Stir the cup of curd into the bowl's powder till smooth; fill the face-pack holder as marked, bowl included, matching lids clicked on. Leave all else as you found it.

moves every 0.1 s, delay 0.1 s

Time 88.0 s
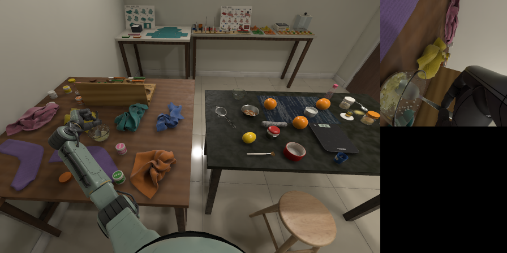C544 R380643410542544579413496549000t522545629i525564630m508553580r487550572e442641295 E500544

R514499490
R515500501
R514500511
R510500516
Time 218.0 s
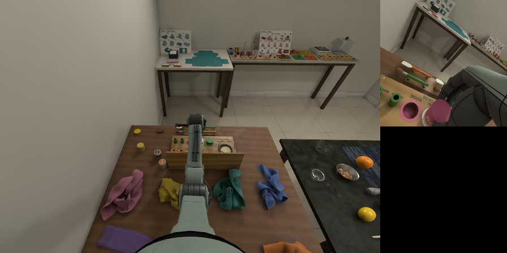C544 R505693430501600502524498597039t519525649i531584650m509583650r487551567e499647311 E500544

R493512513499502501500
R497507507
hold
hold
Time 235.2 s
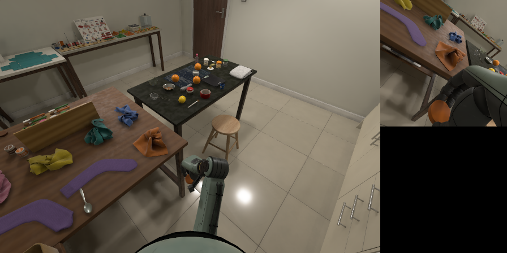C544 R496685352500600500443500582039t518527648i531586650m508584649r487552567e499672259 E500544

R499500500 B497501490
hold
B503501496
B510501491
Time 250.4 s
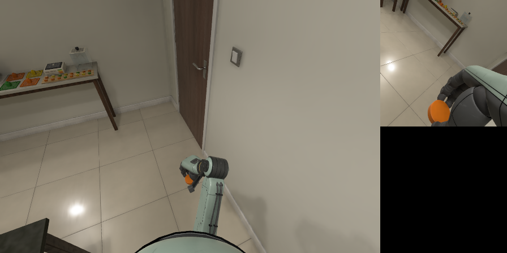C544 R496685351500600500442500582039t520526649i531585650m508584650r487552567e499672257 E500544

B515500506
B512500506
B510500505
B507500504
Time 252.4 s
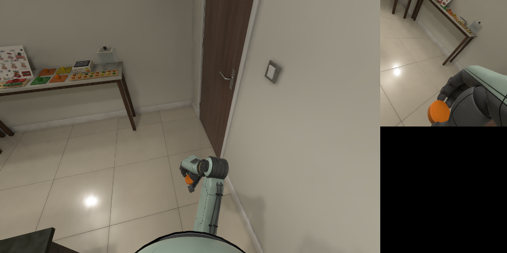C544 R496685352500600500442500582040t519526649i531585650m508584650r487552567e499672256 E500544

B540501526
B542501527
B545501529
B547501531
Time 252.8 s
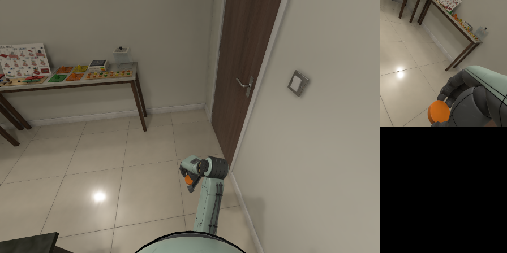C544 R496685352500600500442500582040t519526649i531585650m508584650r487552567e499672256 E500544

B549501533
B551501535
B553502537
B554502538
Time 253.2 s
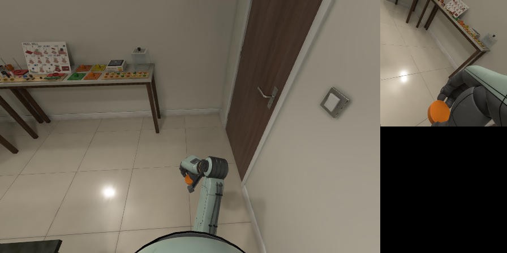C544 R496685352500600500442500582040t519526649i531585650m508584650r487552567e499672256 E500544

B556502538
B558502539
B559502541
B561502542
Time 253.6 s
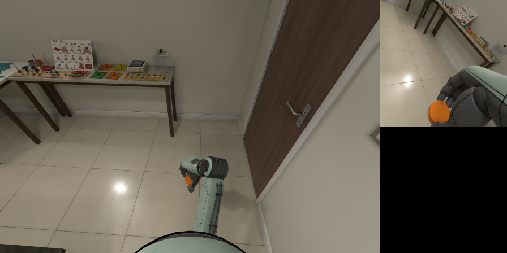C544 R496685352500600500442500582040t519526649i531585650m508584650r487552567e499672255 E500544

B562503543
B563503544
B563503543
B565503543
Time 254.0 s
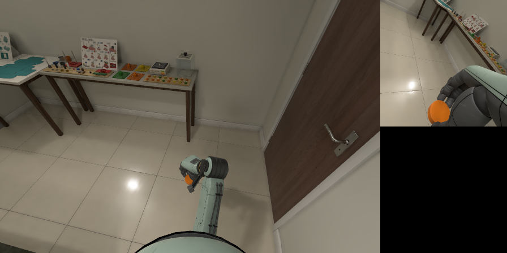C544 R496685352500600500442500582040t519526649i531585650m508584650r487552567e500672255 E500544

B565503544
B566503545
R499500500 B566503545
B567503545
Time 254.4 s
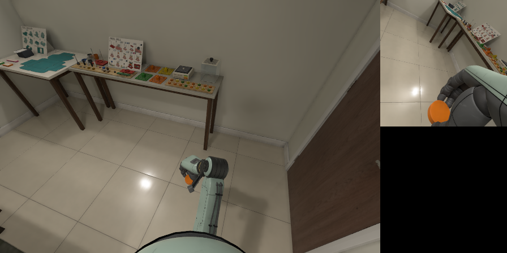C544 R496685352500600500442500582040t519526649i531585650m508584650r487552567e499672255 E500544

B566503545
B567503545
B567503544
B566503544
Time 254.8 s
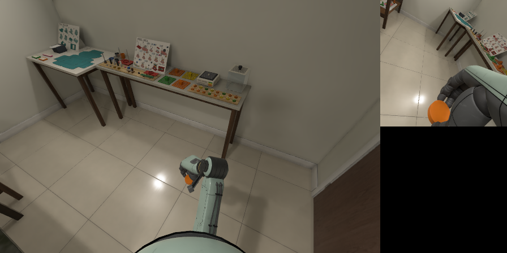C544 R496685352500600500442500582040t519526649i531585650m508584650r487552567e499672255 E500544

B565503544
B565503544
B565503543
B565503542
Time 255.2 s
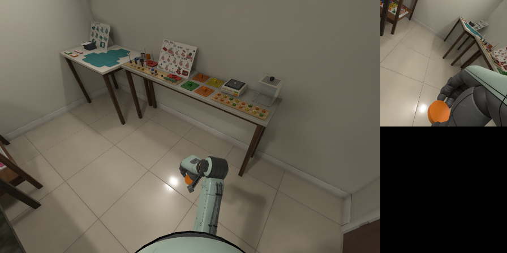C544 R496685352500600500442500582040t519526649i531585650m508584650r487552567e500672255 E500544

B563503541
B562502541
B561502539
B560502540
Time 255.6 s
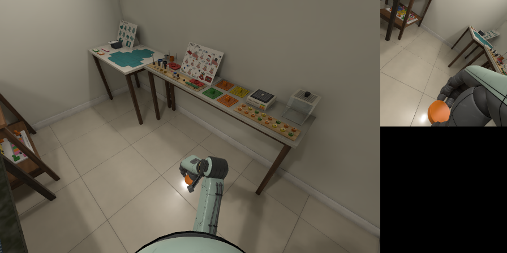C544 R496685352500600500442500582040t519526649i531585650m508584650r487552567e499672255 E500544

B558502539
B557502538
B555502537
B553502536
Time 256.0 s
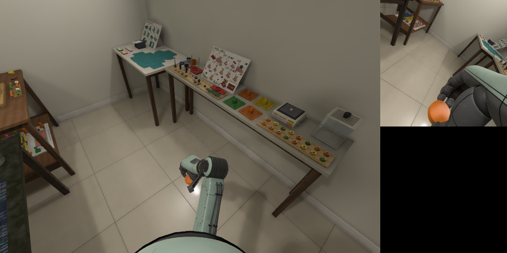C544 R496685352500600500442500582040t519526649i531585650m508584650r487552567e499672255 E500544

B551502534
B550502533
B548502531
B545501529
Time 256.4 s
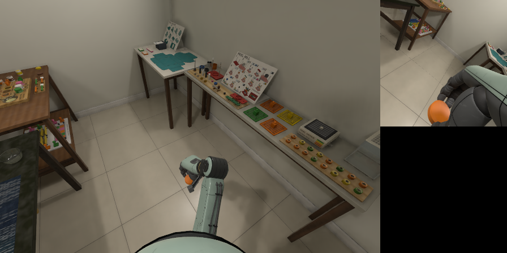C544 R496685352500600500442500582040t519526649i531585650m508584650r487552567e499672256 E500544

B543501528
B541501528
B539501526
B537501523
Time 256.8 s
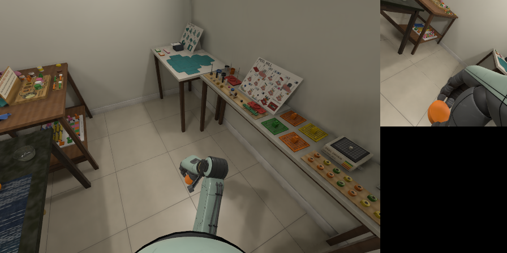C544 R496685352500600500442500582040t519526649i531585650m508584650r487552567e499672256 E500544

B534501522
B531501520
R501499499 B528501518
B525500515
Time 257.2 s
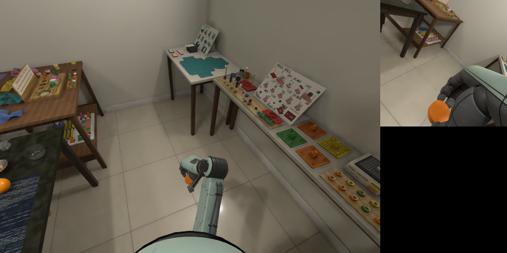C544 R496685351500600500442500582040t519526649i531585650m508584650r487552567e499672257 E500544

B523500513
B521500513
R500500500 B517500512
B514500510
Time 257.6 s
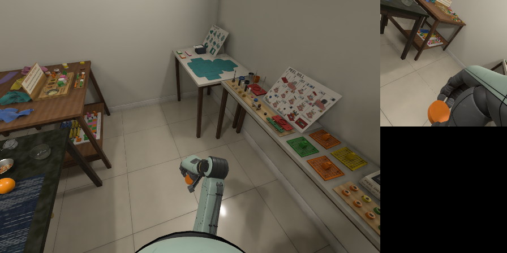C544 R496685351500600500442500582040t519526649i531585650m508584650r487552567e499672257 E500544

B511500509
B509500508
B506500506
hold
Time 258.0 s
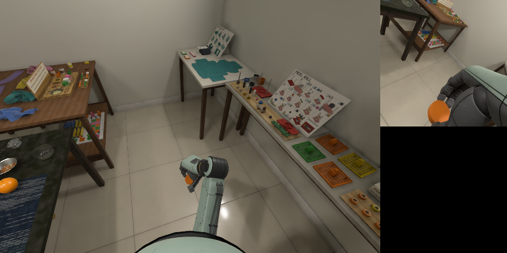C544 R496685352500600500442500582040t519526649i531585650m508584650r487552567e499672258 E500544

hold
hold
hold
hold
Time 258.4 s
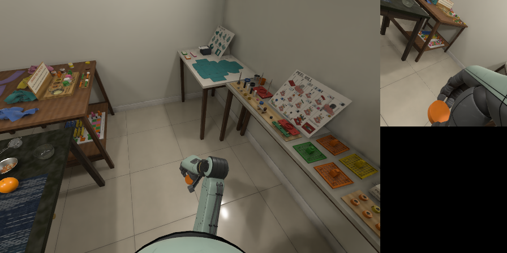C544 R496685352500600500442500582040t519526649i531585650m508584650r487552567e499672259 E500544

hold
B501500500
B503500500
B506500500
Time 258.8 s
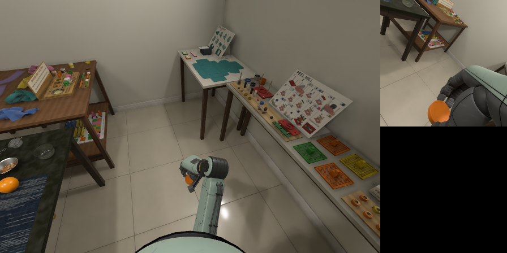C544 R496685352500600500442500582040t519526649i531585650m508584650r487552567e499672259 E500544

B509500501
B512500501
B515500502
B518500502
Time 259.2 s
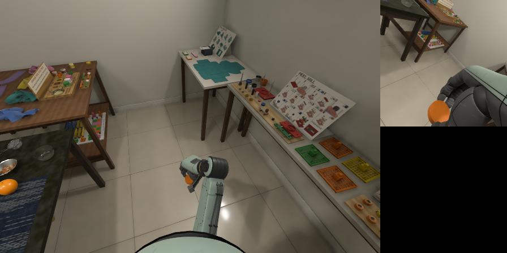C544 R496685352500600500442500582040t519526649i531585650m508584650r487552567e499672258 E500544

B521500502
B523500502
B526500503
B529500504
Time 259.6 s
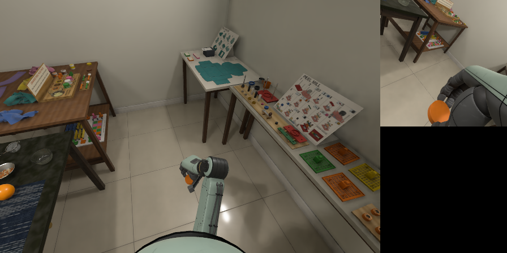C544 R496685352500600500442500582040t519526649i531585650m508584650r487552567e499672257 E500544

B531500504
B533500505
B536500506
B539500506
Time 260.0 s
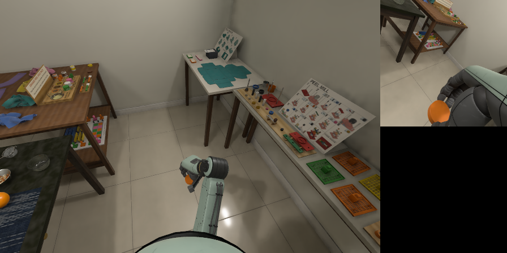C544 R496685352500600500442500582040t519526649i531585650m508584650r487552567e499672257 E500544

B541500506
B543500507
B546500508
B548500508
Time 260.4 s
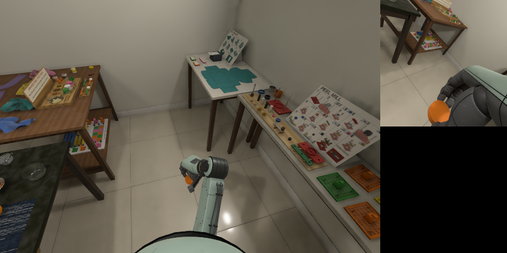C544 R496685352500600500442500582040t519526649i531585650m508584650r487552567e499672256 E500544

B549500508
Rt502528492i497483495m501489496 B551500509
B553501509
B555501509
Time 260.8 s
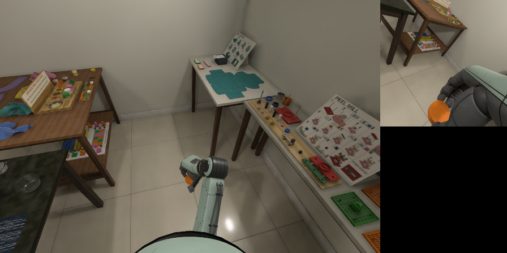C544 R496685352500600500442500582040t519526649i531585650m509584650r487552567e499672256 E500544

B557500508
B558500508
B559501510
B561501511
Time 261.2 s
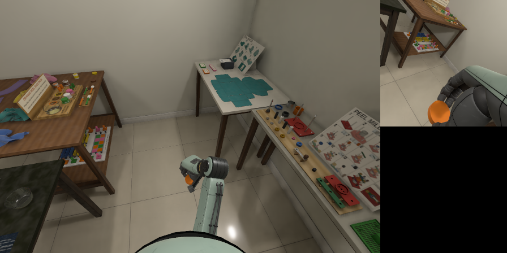C544 R496685352500600500442500582040t518525649i530584650m509584649r487552567e499672255 E500544

Rt504528493m499490497 B562501509
B563501509
B564501509
B565500509
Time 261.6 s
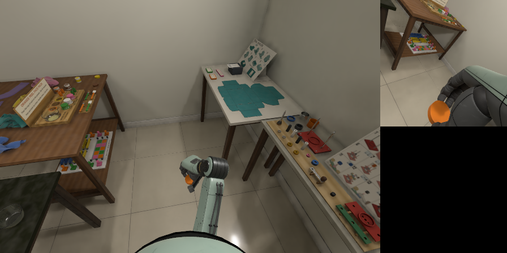C544 R496685352500600500442500582040t519525649i530585650m509584649r487552567e499672255 E500544

B565500509
B566501511
B567501512
B567501510
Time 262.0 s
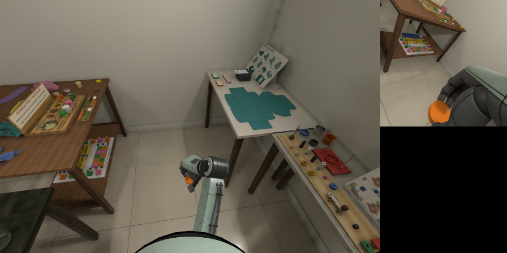C544 R496685352500600500442500582040t519525649i530585650m508584649r487552567e499672255 E500544

B566501510
B566501510
B567501509
B567500509
